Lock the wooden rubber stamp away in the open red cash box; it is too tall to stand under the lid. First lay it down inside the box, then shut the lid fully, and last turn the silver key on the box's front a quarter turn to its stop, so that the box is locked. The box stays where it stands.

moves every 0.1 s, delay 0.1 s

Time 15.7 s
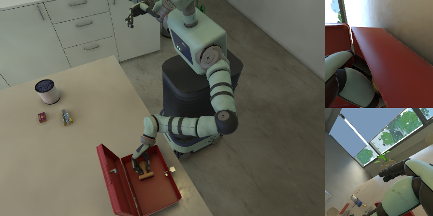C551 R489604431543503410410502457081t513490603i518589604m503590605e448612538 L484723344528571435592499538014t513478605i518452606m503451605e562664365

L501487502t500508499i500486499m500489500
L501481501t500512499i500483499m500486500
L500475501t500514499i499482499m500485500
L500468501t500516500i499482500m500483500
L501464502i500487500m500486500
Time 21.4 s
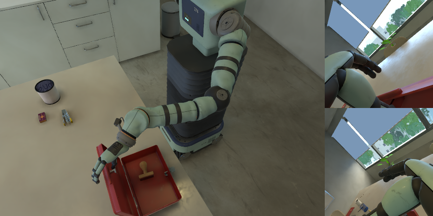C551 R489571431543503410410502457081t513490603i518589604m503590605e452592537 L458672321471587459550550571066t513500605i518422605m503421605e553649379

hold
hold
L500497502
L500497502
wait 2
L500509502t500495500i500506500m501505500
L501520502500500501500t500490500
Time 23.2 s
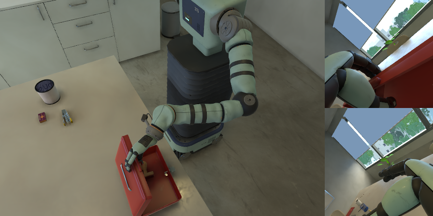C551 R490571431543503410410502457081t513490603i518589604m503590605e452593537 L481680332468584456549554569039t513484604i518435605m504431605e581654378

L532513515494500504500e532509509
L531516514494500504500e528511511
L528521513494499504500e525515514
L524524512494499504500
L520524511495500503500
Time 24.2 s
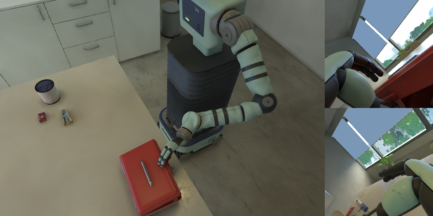C551 R489571431543503410410502457081t513490603i518589604m503590605e452593537 L506702343459571443541571558048t513492604i518431605m504431605e605667391

L503509502
L503509502t500496500
L502509502
L502509502
L502507502
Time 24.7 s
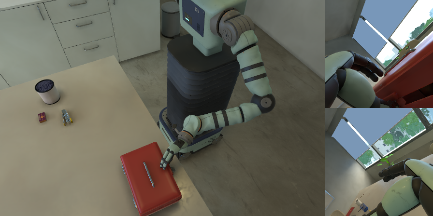C551 R489571431543503410410502457081t513490603i518589604m503590605e452593537 L508709344459570442540571558047t513491605i518431605m504431605e605670393

L501504501t500496500
L501501501
Lt500501500
L500499501
Lt500502500
L502498502t500497500i500503500m500503500
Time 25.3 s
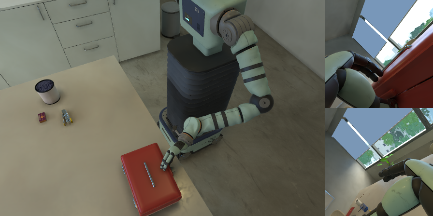C551 R489571431543503410410502457081t513490603i518589604m503590605e452593537 L508712344459571442540571558045t513488605i518431605m504431605e605672394

L510497505t500495500i500505500m500505500
L517494508502499501500i500505500m499500500
L519486509507496503500t500499500i500501500m499500500e517489500
L517478507511495505500t500494499i500504499m500503499
L515480504512497507500t500492498i500505499m500505499
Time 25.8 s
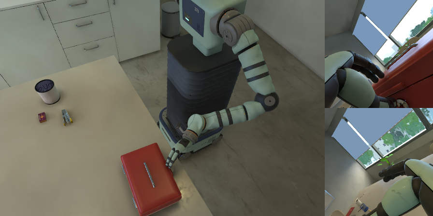C551 R490571431543503410410502457081t513490603i518589604m503590605e452593537 L514709347459572445537569562038t513485605i518436605m503433605e611669394

L514485502511500510500t499500500i500501500m500502500
L514490500509503512500t500501501i500499501
L515493499508504513500t500504501m500501501
L513494498506504512500
L510496499506502511500
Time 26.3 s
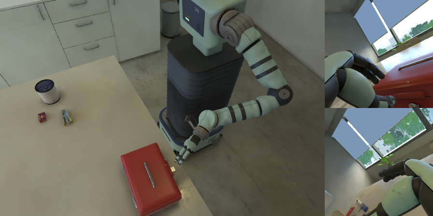C551 R489571431543503410410502457081t513490603i518589604m503590605e452593537 L521703347444573461526560575033t513482605i518437605m503436605e621662396

L506497500513491512500e502508508
L502497500520479513500e493518508
L500498501526471514500
L500499501531466516500e475539517
L500499502532465516500
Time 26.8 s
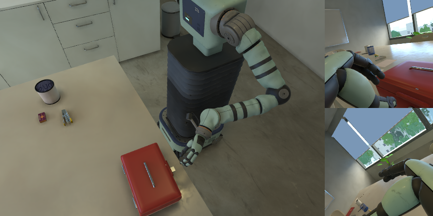C551 R489571431543503410410502457081t513490603i518589604m503590605e452593537 L524701347435568466491537592034t513484605i518437605m503438606e621669402

L499498502532465516500e455543522
L499497501532465517500e437547530
L499498502532466516500e421544536
L499500503530469514500
L499500503526474512500
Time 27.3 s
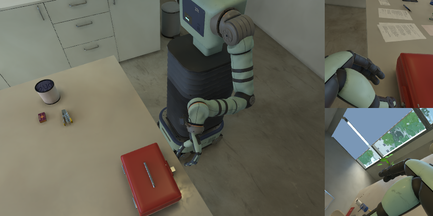C551 R490571431543503410410502457081t513490603i518589604m503590605e452593537 L524701346435568466433470568034t513484605i518437605m503438606e593693417

L501502502519487509500
L504505500513499506500
L507507498512505506500
L507507498513507508500
L505508498513507508500e501497491
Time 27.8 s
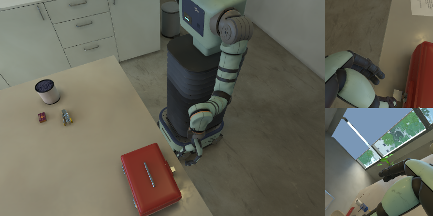C551 R489571431543503410410502457081t513490603i518589604m503590605e452592537 L525704347429567478430439538034t513484605i518437605m503438606e575696421

L504508497512507508500
L504508497512507508500
L503509497512508508500
L501509497512508508500
L501509498513507508500
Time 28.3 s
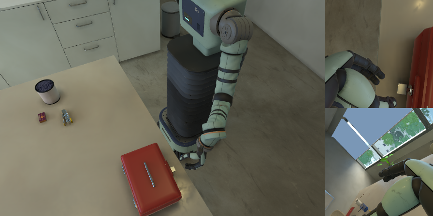C551 R489571431543503410410502457081t513490603i518589604m503590605e452593537 L527710345418557505447421529034t513484605i518437605m503438606e575694416

L499509498513507508500
L498508497512507507500
L498506498510505506500
L498504499508504505500
L499501500504502503500
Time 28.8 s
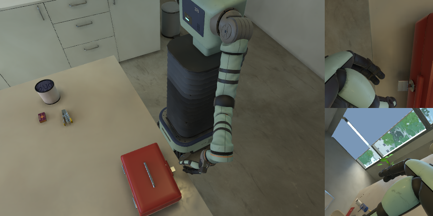C551 R489571431543503410410502457081t513490603i518589604m503590605e452593537 L526715344413541528462409515034t513484605i518437605m503438606e574689407

L500499501
hold
hold
L496503502t500497500i500503500m500504500
L492507502t500495500i500505500m500506500
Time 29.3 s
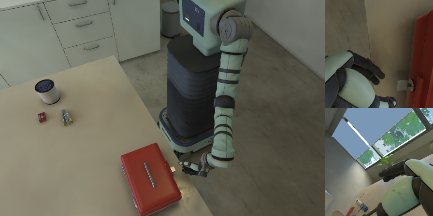C551 R489571431543503410410502457081t513490603i518589604m503590605e452593537 L525716344412537531465407512034t513484605i518437605m503438606e573688406

L489508501t500495500i500506500m500506500
L487508500t500495500i500506500m500506500
L487505499t500496500i500506500m500506500
L489501498t500496500i500506500m500506500
L493499498t500496500i500506500m500506500
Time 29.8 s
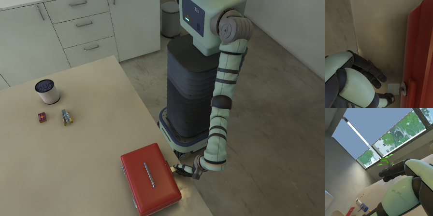C551 R489571431543503410410502457081t513490603i518589604m503590605e452593537 L519721344412537531465407512019t513477605i518446606m503446606e570687406

L495498499t500495500i500506500m500506500
Lt500495500i500506500m500506500
Lt500495500i500507500m500506500
Lt500495500m500501499
L500497501t500495500i500502499
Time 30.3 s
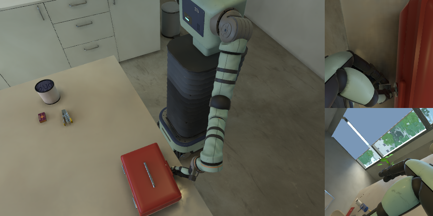C551 R489571431543503410410502457081t513490603i518589604m503590605e452593537 L517721343413538531464407512004t513470605i518454606m503454607e568686405

Lt500495500i500501499
L500497501499501500500t500497499i499506498m500504499
L500497501496501498500t501490496i499512496m501507497
L500497502492500497500t502484492i498517493m501509496
L500496502488500495500t502482491i498518492m501509495
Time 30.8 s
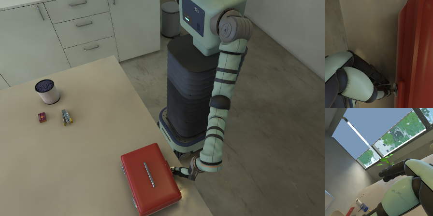C551 R489571431543503410410502457081t513490603i518589604m503590605e452593537 L516721343413539530463408515000t513466604i518455606m503454606e568687405

L500495503485500494500i497516493m500508496
L500495503483500493500e502510516
L500496503483500493500
L500496503483500493500
L500496504483500493500
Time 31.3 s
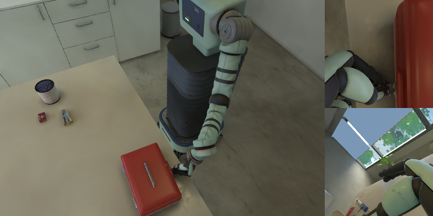C551 R489571431543503410410502457081t513490603i518589604m503590605e452593537 L516721343419556517453421539000t512465603i517456606m503455605e570692413

L500496504483500493500
L500497503483500493500
L500497503483500493500
L500497504483500494500
L500497503483500494500
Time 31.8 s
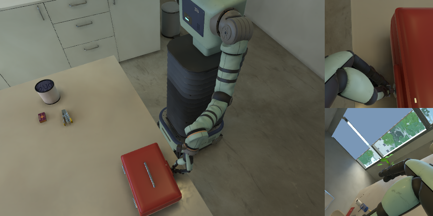C551 R489571431543503410410502457081t513490603i518589604m503590605e452593537 L516720343428569496444445562000t512466604i516456606m503456605e575696420

L500498503483500493500
L499498504483500493500
L499498504483500493500e510501506
L500499503483500493500e510501505
L500499503483500493500
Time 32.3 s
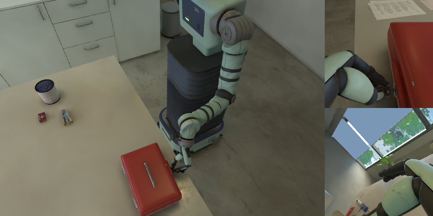C551 R489571431543503410410502457081t513490603i518589604m503590605e452593537 L516720344437573473439475575000t512466604i516456606m503456605e581697425

L500499503483500493500
L499500503483500493500
L500500503483499493500e505500502
L500500503483499493500
L500500502483500493500
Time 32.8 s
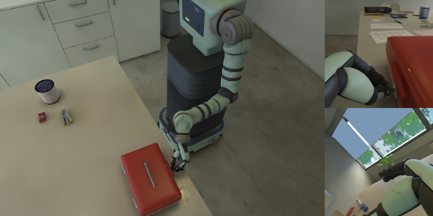C551 R489571431543503410410502457081t513490603i518589604m503590605e452593537 L516720344447568449438509578000t512466604i516457606m503456605e585698428

L500501502484500493500
L500501502486500494500
L500500501489500496500
hold
L501500500498499499500
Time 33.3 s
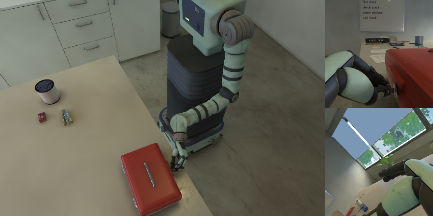C551 R489571431543503410410502457081t513490603i518589604m503590605e452593537 L516720344454557432441537572000t513466603i516456606m503457605e585698429

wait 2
Lt501487495i500513495m501504498
L502500500t500495499i500504499m500501500
Lt500501500i500499500m500499500
L503500501t500501500
L508498503t500502499i500497500m500498499
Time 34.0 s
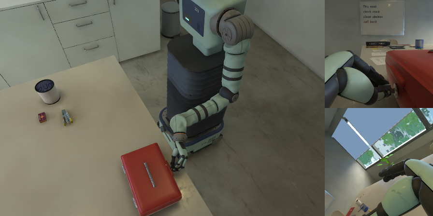C551 R489571431543503410410502457081t513490603i518589604m503590605e452593537 L516720345454556431441539571000t513467604i516454606m503456606e585698429

L513496505i500498500m500497500
L517489507502500501500t500505500i499492500m500493500e517499505
L521482509504500502500t500512500i500485498m500488500e521498506
L521473509506500503500t500517501i501482499m500487500e519498507
L519466507507500503500t500518500i501483498m501486500e514499507
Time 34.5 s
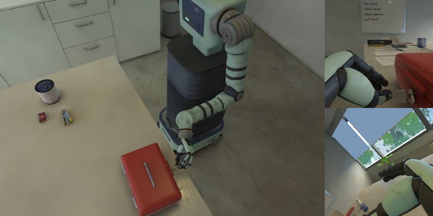C551 R490571431543503410410502457081t513490603i518589604m503590605e452593537 L523716347453558433440535572013t513474604i516449607m503448605e593698432

L516467506506500503500t500518500i501482499m501484500e509499505
L513471505505499502500t500518500i501482499m500482500e505500503
L510478504504499502500i501487500m500485500
L507484503503500502500t500506500
L504490502
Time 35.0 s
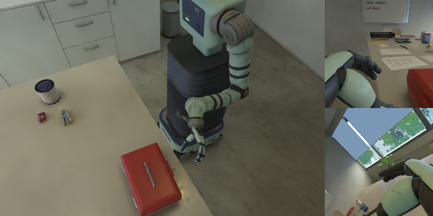C551 R489571431543503410410502457081t513490603i518589604m503590605e452593537 L531701351451563440438524575066t513501604i517421605m503423605e598697435

hold
L500499501500500500500
hold
hold
hold
